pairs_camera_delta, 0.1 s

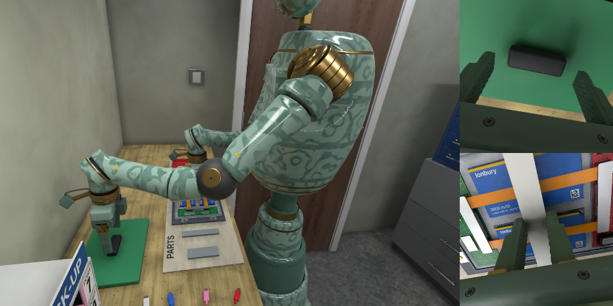R -126 137 908, -6 91 40, -20 -41 89, 23. L -325 228 662, -6 92 40, -19 -40 90, 88. Base. Camera 549, 6 -91 -40

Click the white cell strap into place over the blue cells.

R: position x=-1 y=+9 z=+4 rotation rx=+0.0 ry=-0.1 rz=+0.0 grip=-9 | L: position x=+0 y=+0 z=+0 rotation rx=+0.0 ry=-0.1 rz=+0.0 | base forward=+0 left=+0 turn_left=+0.0
